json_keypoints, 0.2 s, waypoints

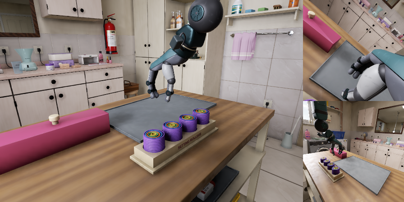R 506 62 128, 0 6 -100, 100 2 0, 36, tips 15 21 124, 24 72 126, 7 72 125. Camera 138 417 274, 72 -62 -30, -66 -75 -2
{"arm": {"points": [505.9, 55.1, 248.0, 478.5, 61.7, 128.1, 534.2, 62.8, 128.4], "thumb": [14.9, 21.1, 124.3], "index": [23.9, 71.5, 125.6], "middle": [6.6, 72.1, 125.4]}}

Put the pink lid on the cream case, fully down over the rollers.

{"arm": {"points": [536.5, 104.1, 247.9, 509.0, 110.7, 128.0, 564.8, 115.7, 128.5], "thumb": [14.9, 20.9, 124.4], "index": [23.9, 71.5, 125.7], "middle": [6.5, 72.4, 125.5]}}
